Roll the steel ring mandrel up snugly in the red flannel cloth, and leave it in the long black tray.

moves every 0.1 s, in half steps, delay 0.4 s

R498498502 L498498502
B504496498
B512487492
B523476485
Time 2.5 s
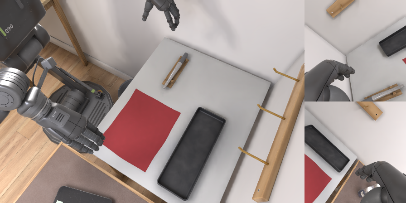C563 R447647300500600500592500461096t515488623i521606624m504606625r487607622l472604602e364642284 L502648405500600500408500539096t515512623i521394624m504394625r487393622l472396602e458644476

B533466479
R503506484 B537461477
B536462478
B528470483
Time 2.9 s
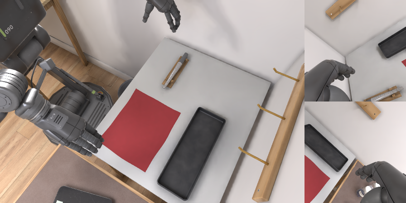C563 R447646297500600499591500460096t515488623i521606624m504606625r487607622l472604602e364642281 L503648401500600499409500540096t515512623i521394624m504394625r487393622l472396602e460644473

B517482489
hold
hold
hold
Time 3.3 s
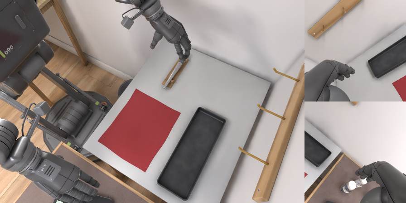C563 R447648267499600501589501454096t515488623i521606624m504606625r487607622l472604602e362642261 L510649367500600501411499546096t515512623i521394624m504394625r487393622l472396602e471644446

hold
hold
hold
hold
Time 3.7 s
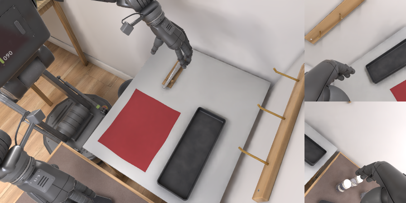C563 R446646265500600500588500453096t515488623i521606624m504606625r487607622l472604602e362641255 L510648365500600500412500547096t515512623i521394624m504394625r487393622l472396602e473644439

hold
hold
hold
hold
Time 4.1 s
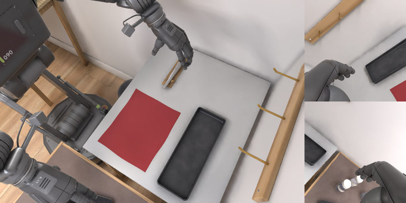C563 R447648263500600500588501453096t515488623i521606624m504606625r487607622l472604602e362642256 L511649363500600500412499547096t515512623i521394624m504394625r487393622l472396602e473644438

hold
R501500506504500497500
R505502515508500497500
R508506527515498493500e496506501
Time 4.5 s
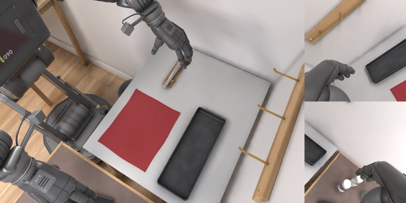C563 R446647264500600500588500453096t515488623i521606624m504606625r487607622l472604602e362641255 L510648364500600500412500547096t515512623i521394624m504394625r487393622l472396602e473644439

R514510538525498490500e494508501
R518514548534500486500e490512502
R522514559542502485500e490514502
R524510571552502485500e488518502
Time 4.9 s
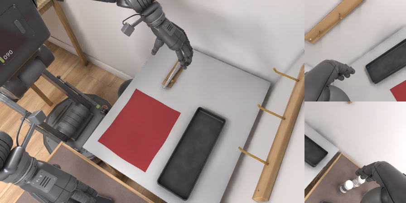C563 R447648266501600504588501453096t515488623i521606624m504606625r487607622l472604602e362642256 L510648364500600500412500547096t515512623i521394624m504394625r487393622l472396602e473644438

R521504582562504484500e488522504
R520496588574508484500e485526505
R517486590585510486500e481528505
R516470587594514491500e481528507
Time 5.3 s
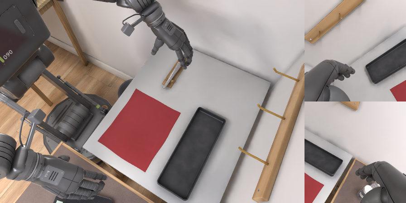C563 R452651277510596528588504453096t515488623i521606624m504606625r487607622l472604602e360644256 L510648364500600500412500547096t515512623i521394624m504394625r487393622l472396602e473644439

R513456579605518495500e477528508
R511444565616520502500e475530508
R509436543625522508500e471532509
R511428518632524515500e471532511
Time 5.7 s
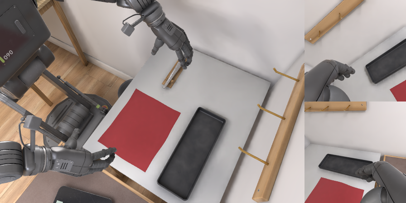C563 R456649295521568570587520455096t515488623i521606624m504606625r487607622l472604602e357649257 L510648364500600500412500547096t515512623i521394624m504394625r487393622l472396602e473645438

R511426492637526518500e471530511
R510430472639522522500e474532512
R509440458642518524500e476534516
R508450452644514525500e483534519
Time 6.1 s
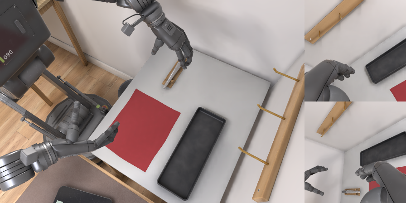C563 R459635308533499594580553473096t515488623i521606624m504606625r487607622l472604602e353654258 L510648364500600500412500547096t515512623i521394624m504394625r487393622l472396602e473645438

R504468451642512526500e487536520
R502490451640508526500e489536520
R500514451638506528500e491536522
R499544456635504531500e492536524
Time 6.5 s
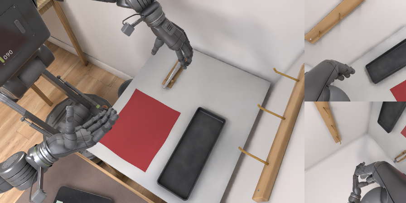C563 R462619300551431551569568523096t515488623i521606624m504606625r487607622l472604602e347660260 L510648364500600500412500547096t515512623i521394624m504394625r487393622l472396602e473644438

R497572466631504535500e490536526
R493592479628506538500e490532526
R485608496620506541500e490530524
R476620514615508544500e488528524
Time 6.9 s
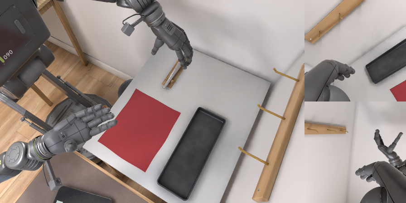C563 R464621285569435467561526575096t515488623i521606624m504606625r487607622l472604602e344668265 L510648364500600500412500547096t515512623i521394624m504394625r487393622l472396602e473644438

R469624531605508546500e489526522
R459618545596510545500e489524522
R450614557589510546500
R443602562578510546500
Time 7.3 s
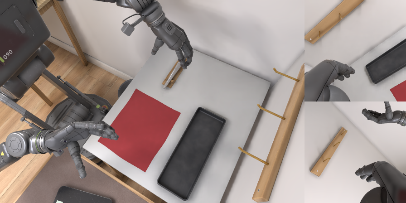C563 R462641282576492435563482576096t515488623i521606624m504606625r487607622l472604602e343673269 L510648364500600500412500547096t515512623i521394624m504394625r487393622l472396602e473644438

R440588565568508546500
R438576565558508543500
R439562561549508539500e492510511
R442550554540506536500
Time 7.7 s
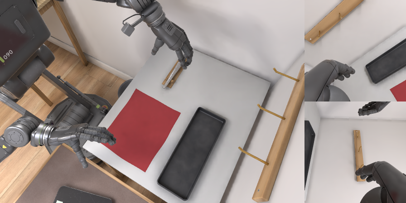C563 R454667291564555447577461551096t515488623i521606624m504606625r487607622l472604602e340678274 L510648364500600500412500547096t515512623i521394624m504394625r487393622l472396602e473644438

R449540547533506531500
R458528539527504526500
R466520530519504519500
R477510520512502512500
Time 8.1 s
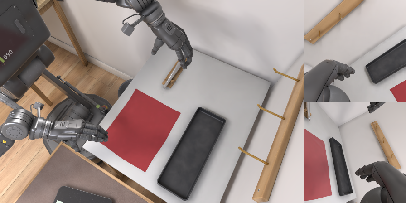C563 R439685306538589474590470531096t515488623i521606624m504606625r487607622l472604602e337682277 L510648364500600500412500547096t515512623i521394624m504394625r487393622l472396602e473644438

R487506510505500507500
R494500503
hold
hold
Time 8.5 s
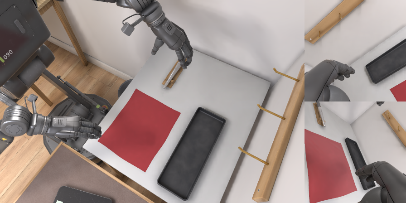C563 R432690313525596486594479525096t515488623i521606624m504606625r487607622l472604602e337683279 L510648364500600500412500547096t515512623i521394624m504394625r487393622l472396602e473644438

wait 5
Le496510490
R498496500 L498496500e491532471
Le486550450
Le480558438
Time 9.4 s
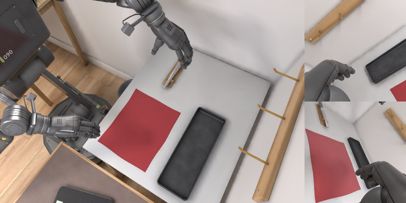C563 R431690313523596487595480525096t515488623i521606624m504606625r487607622l472604602e336683279 L510648364500600500412500547096t515512623i521394624m504394625r487393622l472396602e473644438

Le477552435
Le473546431
Le470542430
Le470536430
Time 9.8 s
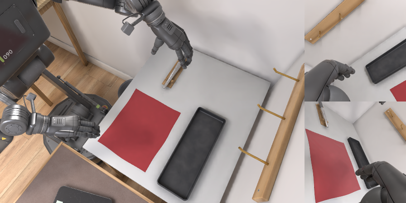C563 R431690313523596487595480525096t515488623i521606624m504606625r487607622l472604602e336683279 L510648364500600500412500547096t515512623i521394624m504394625r487393622l472396602e472650433

L498500500e474526439
Le484512466
hold
hold
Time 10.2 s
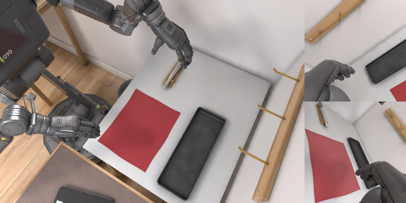C563 R431690313524596487595480525096t515488623i521606624m504606625r487607622l472604602e336683279 L510648364500600500412500547096t515512623i521394624m504394625r487393622l472396602e467659420

hold
hold
Lr500503501
Li501500500m501500500r500525500l501510505
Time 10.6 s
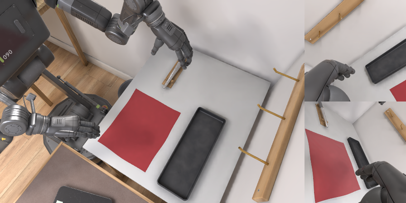C563 R431690313524596488595480525096t515488623i521606624m504606625r487607622l472604602e336683279 L510648364500600500412500547096t515512623i521394624m504394625r487393622l472396602e463663412

L498498502i502500500m502500500r501555484l504540505
Li502500500r502559458l507562483
Lr502538446l506552456
Lr501512462l503524456
Lr501501485l500502474
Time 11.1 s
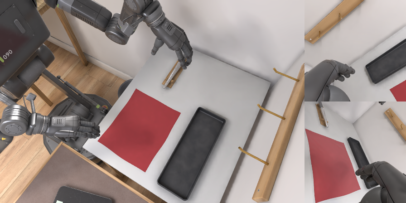C563 R431690313523596488595480525096t515488623i521606624m504606625r487607622l472604602e336683279 L510648364500600500412500547096t515512623i521394624m504394625r487401623l472398603e463663412

Lr500499497l500499494
Lr500500499l501500498
Ri499500500m500491500r500498500 Lr500500499l501500498
Ri497500500m500470494r500475500l501490505
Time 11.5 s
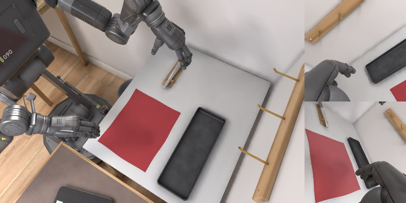C563 R431690313523596487595480525096t515488623i521606624m504606625r487607622l472604602e336683279 L510648364500600500412500547096t515512623i523394624m506394625r490460568l479462565e463663412

Ri495500500m501447474r501445484l504460505
Ri495500500m502450453r502441459l507438483
Rm502471457r502462446l506448457
Rr502488462l503476456
